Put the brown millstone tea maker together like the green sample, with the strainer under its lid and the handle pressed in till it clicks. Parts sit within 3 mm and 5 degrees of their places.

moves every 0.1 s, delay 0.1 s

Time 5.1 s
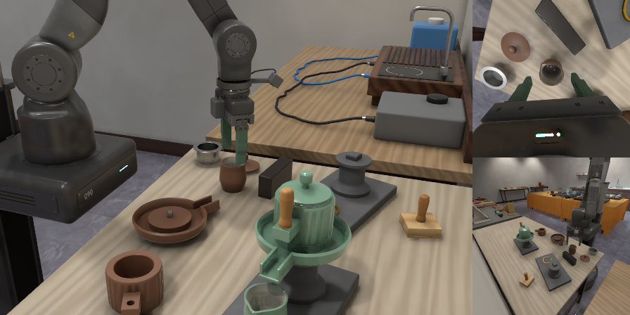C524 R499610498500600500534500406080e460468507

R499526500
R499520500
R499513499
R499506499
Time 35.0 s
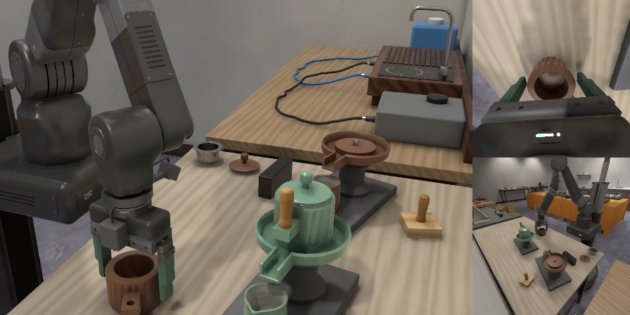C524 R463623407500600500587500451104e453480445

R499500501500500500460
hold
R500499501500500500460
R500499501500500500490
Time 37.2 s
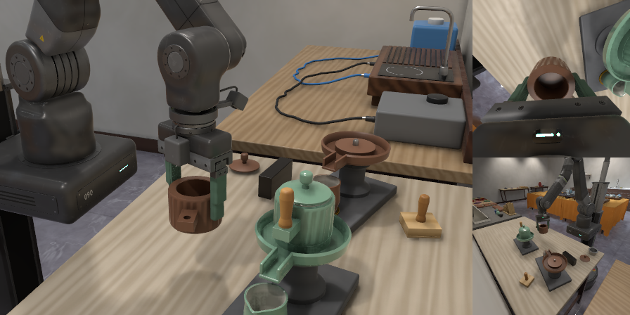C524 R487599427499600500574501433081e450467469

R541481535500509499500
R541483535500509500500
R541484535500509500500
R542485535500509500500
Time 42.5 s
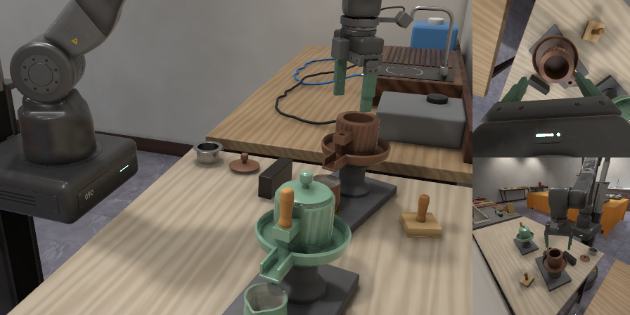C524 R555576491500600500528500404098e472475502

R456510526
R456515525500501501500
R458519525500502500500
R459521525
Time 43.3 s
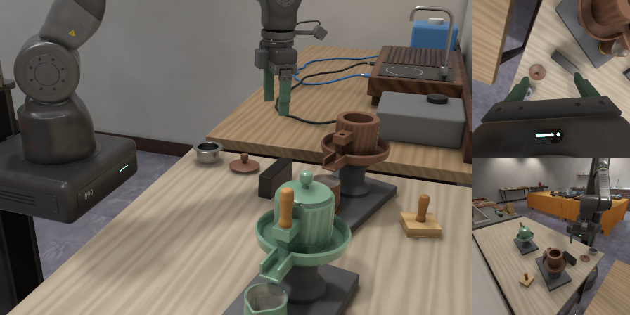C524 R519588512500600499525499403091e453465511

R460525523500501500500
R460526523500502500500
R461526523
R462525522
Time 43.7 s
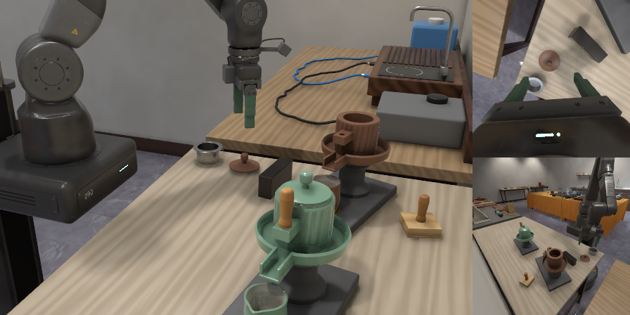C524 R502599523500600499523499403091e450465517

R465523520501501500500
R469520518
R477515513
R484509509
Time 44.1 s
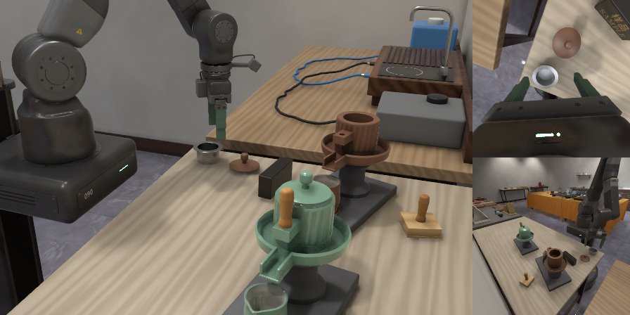C524 R488610532500600500521500402091e450467526

R492504504
hold
hold
hold
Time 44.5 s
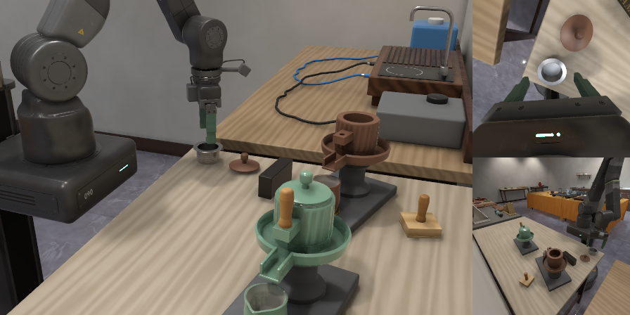C524 R484612534500600500521500402091e450468529

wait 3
R500500499
hold
hold
R500499499
R500500499
R499505499
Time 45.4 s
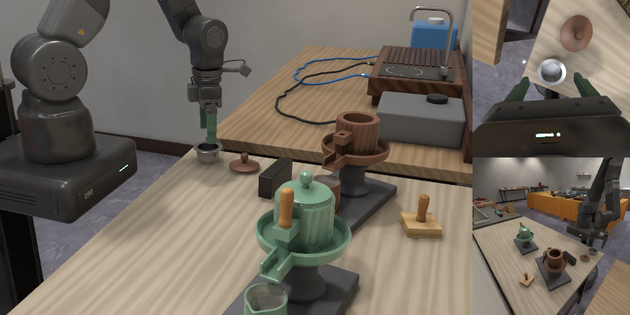C524 R484612534500600500521500402091e450468529

R499510499
R500513499
R500514499
R499512499
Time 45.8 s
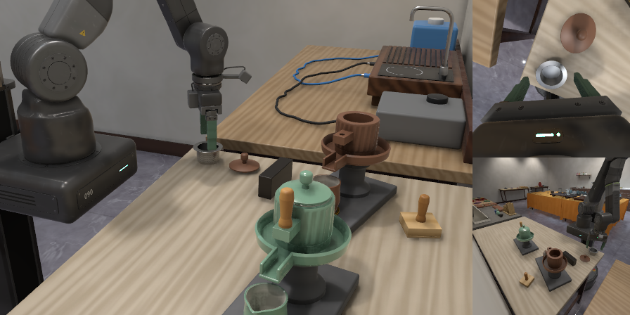C524 R484617534500600500521500402091e453470531

R499508499
R500504499
hold
hold
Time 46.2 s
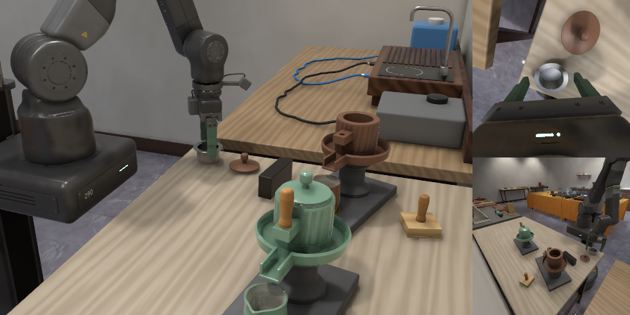C524 R484620534500600500521500402091e457473534

R499499499500500500460
R499499499500500500460
R499500500500500500460
hold
R500500499500500500460
R500499499500500500490
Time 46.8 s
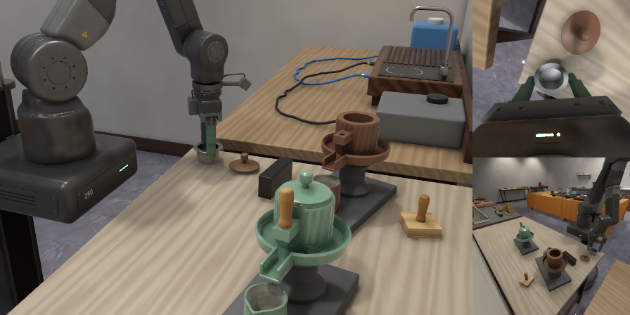C524 R484620534500600500521500402069e457473534

R499499499500501500490
R499500499500500500490
hold
hold
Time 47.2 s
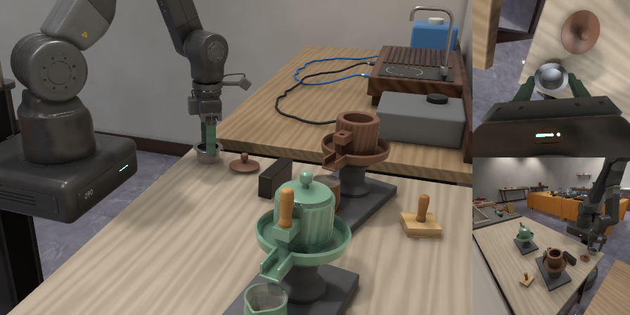C524 R484620534500600500521500402069e457473534

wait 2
R500488499
R500476499
R502463498
R505455496
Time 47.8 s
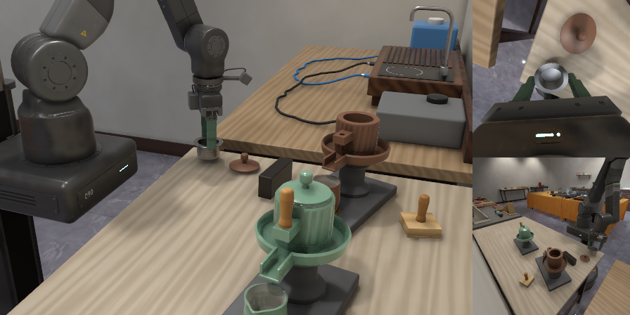C524 R484615534500600500521500402069e453470531

R510451493
R515451490
R520453486
R525456484
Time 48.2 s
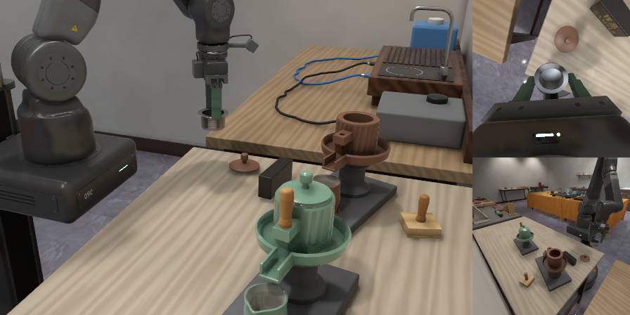C524 R488595531500600500521500402069e438461517

R530461481
R535465479
R538470476
R540475475
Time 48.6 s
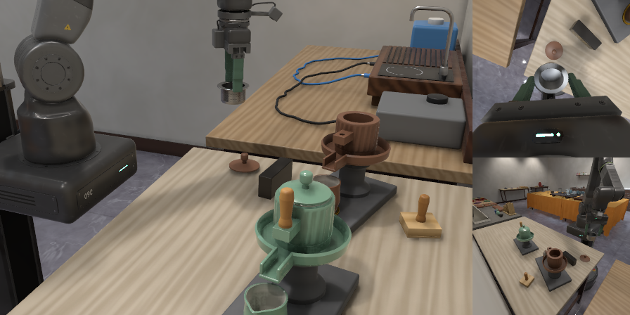C524 R501578524499600500521500402069e433458509

R542480474
R543483473
R544487472
R544491472
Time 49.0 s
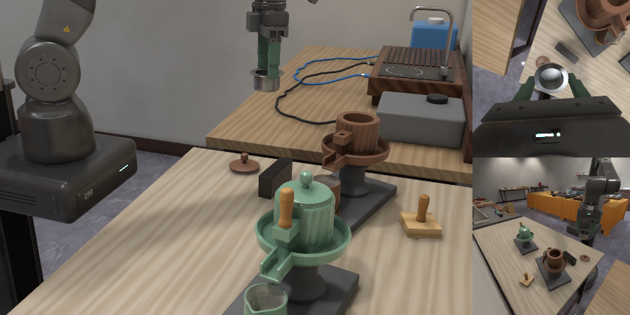C524 R519569513499600500521500402069e441460507

R545495472
R545498472
R545502472
R543505473
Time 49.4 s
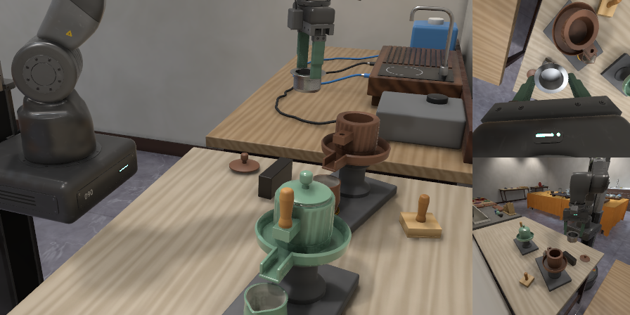C524 R539566501499600500521500402069e456466505

R539509475
R533512478
R524511484
R515509490
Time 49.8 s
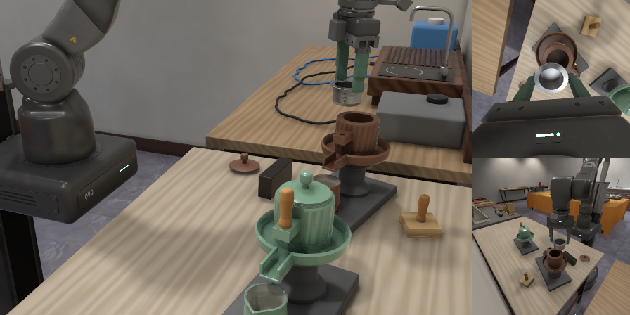C524 R556570490499600500521500402069e472475501

R506505496
hold
hold
hold
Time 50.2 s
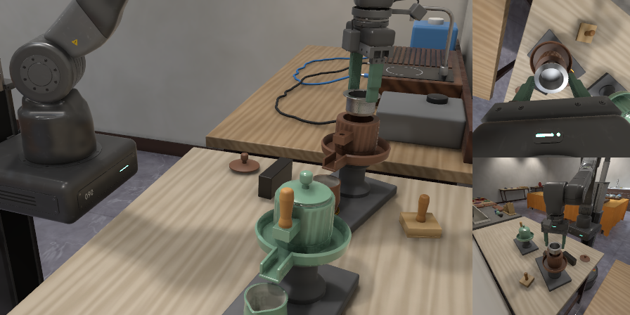C524 R560573488500600500521500402069e476478501

hold
hold
hold
R498498500
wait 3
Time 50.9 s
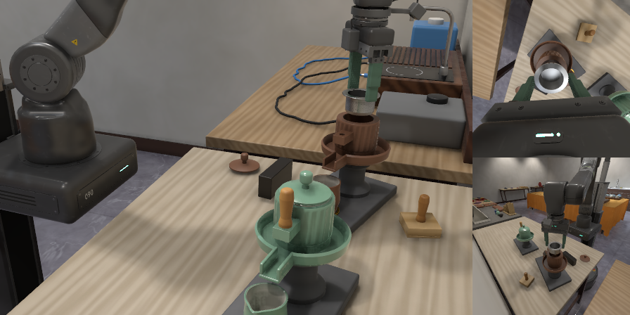C524 R560573488500600500521500402069e476478501

R498504499
R498509499
R499514499
R499516499
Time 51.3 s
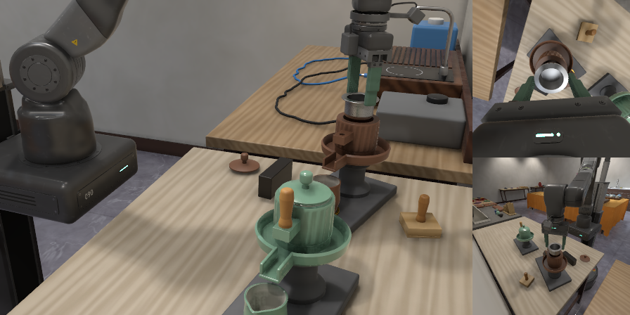C524 R560576488500600500521500402069e476478501

R498517499
R498515500
R499511500
R499508500
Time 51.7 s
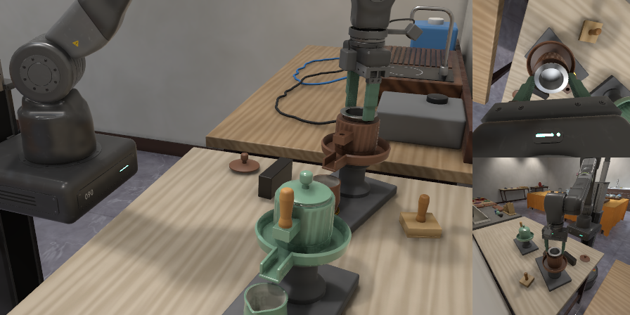C524 R560583488500600500521500402069e479481501

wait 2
R499500499
hold
R499500500500501500515
hold
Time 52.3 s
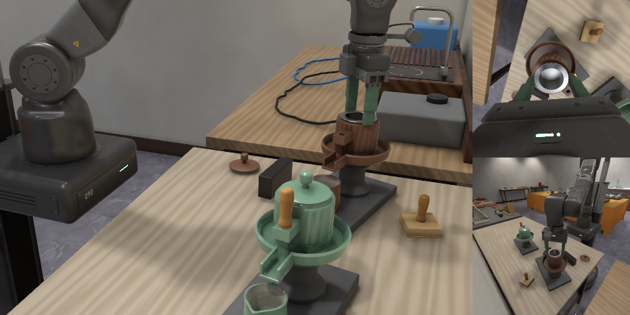C524 R560584487500600500521500402069e480481501

hold
hold
hold
hold
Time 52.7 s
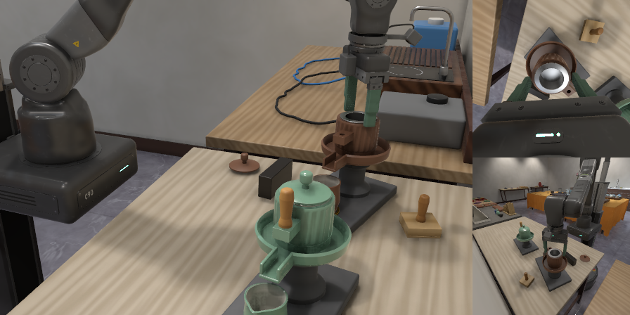C524 R560584488500600500520500402084e480481501

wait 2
R498488500
R495478502
R483474510
R470478518500500499460
R461488525
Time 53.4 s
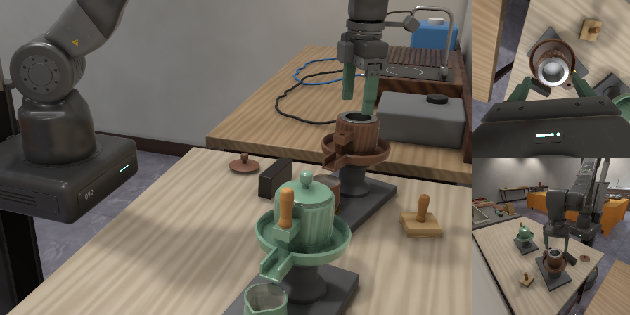C524 R557578489500600500520500402084e475477501

R457500528
R456511529
R457517528
R458521527
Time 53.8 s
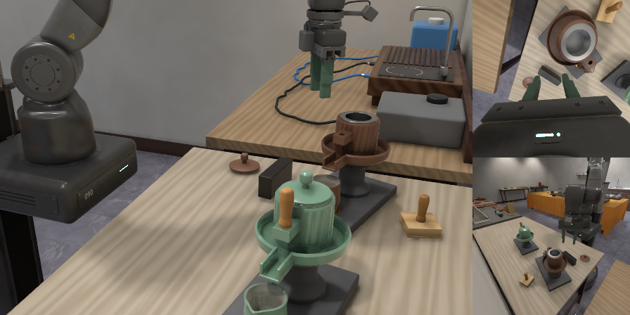C524 R540577501501600500520500402044e461469506

R459524526
R461527524
R463531523
R466535522
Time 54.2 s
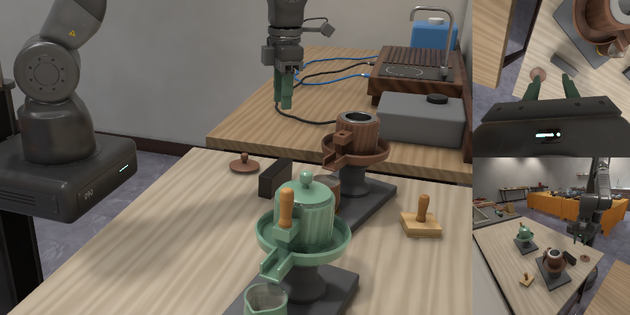C524 R523587512501600500520500402044e454466511

R469537520
R474537516
R480534512
R486527508
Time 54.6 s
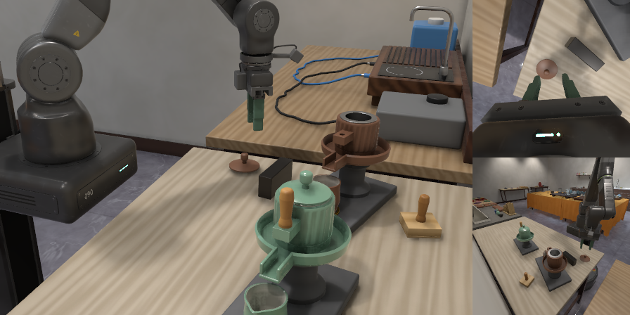C524 R510603521501600500520499402044e457468517

R492519504
R496509502
hold
hold
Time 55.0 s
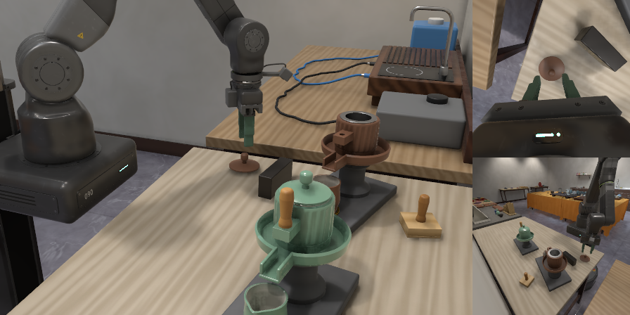C524 R506612523500600500520500402044e462472522

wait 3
R500500499
hold
hold
R499499499
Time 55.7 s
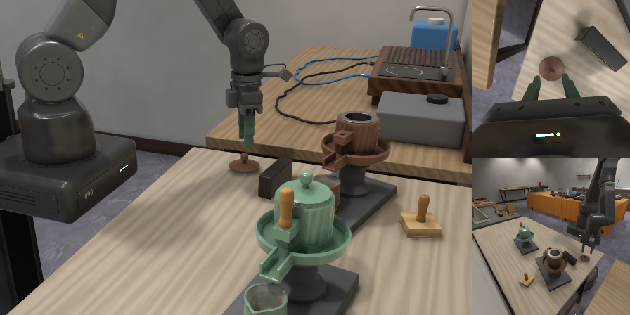C524 R506612523500600500520500402044e462472522

hold
R499500499
R498507499
R498514498
R498520498
R498522499
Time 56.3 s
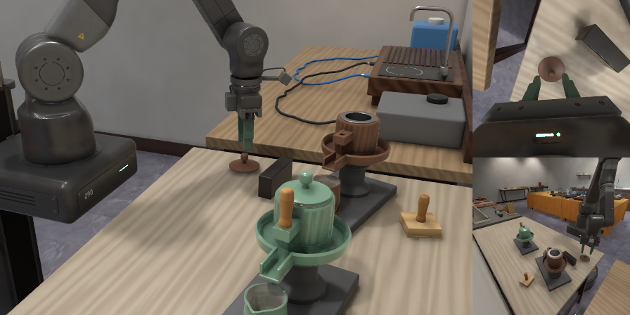C524 R506615523500600500520500402044e464473523

R498519500
R499513500500499500500
R499506499
hold
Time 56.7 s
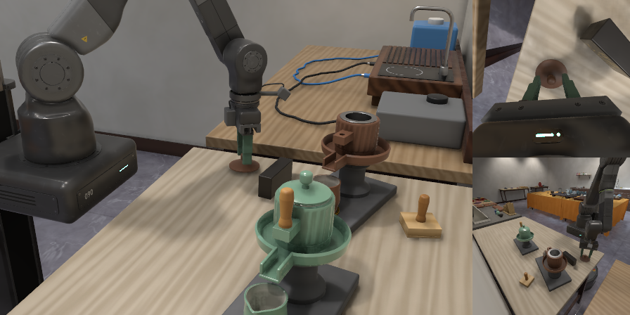C524 R505623523500600500521500402044e471479525

hold
R499499499500500500460
R499500499500500500460
R500500500500500500460
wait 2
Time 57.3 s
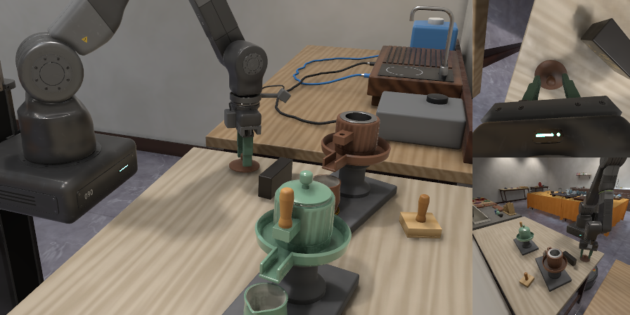C524 R505624523500600500521500402044e471479526

hold
R499499499500500500460
hold
hold
